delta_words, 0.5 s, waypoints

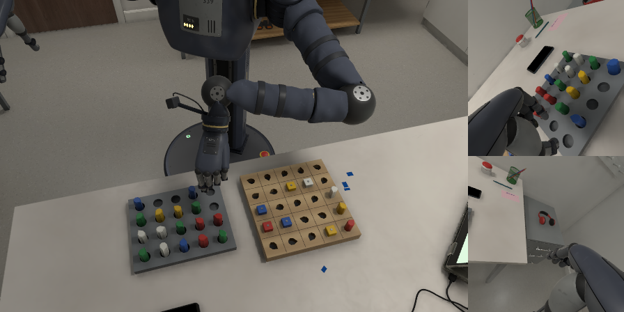R -472 464 638, 0 100 0, -30 0 -95, 96, tips 15 -12 123, 21 106 124, 4 106 125, -13 107 122, -28 104 102. L -58 698 484, 1 100 1, 14 -1 99, 19, tips 15 -23 124, 15 -71 125, 7 -43 74, -10 -40 66, -21 -39 60. Camera 1526, 1 78 63, 100 -1 0

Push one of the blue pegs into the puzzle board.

R right 0 L left 41 down 22 cw 6 open 1t500500500i500500500m500499499r500500499l501500499
